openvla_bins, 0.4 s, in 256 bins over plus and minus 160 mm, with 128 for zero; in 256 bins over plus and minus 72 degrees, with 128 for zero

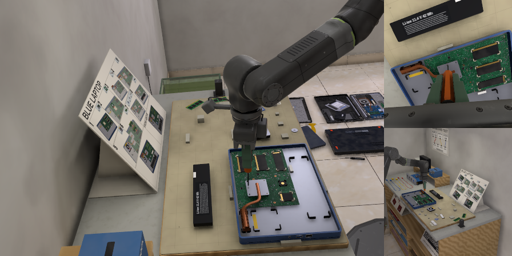R 134 77 935, 10 83 55, 23 -56 80, 17. Base. Camera 724, -10 -83 -55

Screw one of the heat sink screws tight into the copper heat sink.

129 132 130 130 142 137 0 128 128 128
